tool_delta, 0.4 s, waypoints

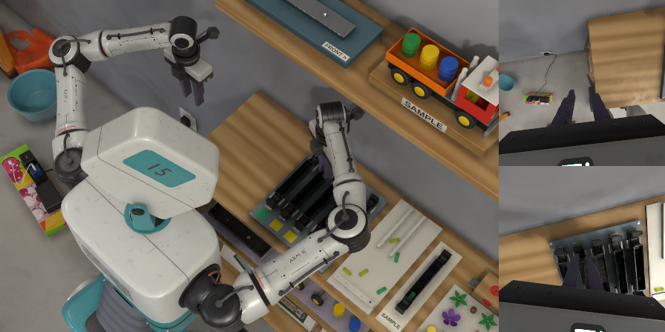R 166 1683 964, 2 100 0, 43 -1 -90, 14. L -185 1602 1151, 0 100 0, 74 0 -68, 35. Base. Camera 1734, -2 86 50, 100 2 0

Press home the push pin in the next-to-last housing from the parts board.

R496506499500499484500
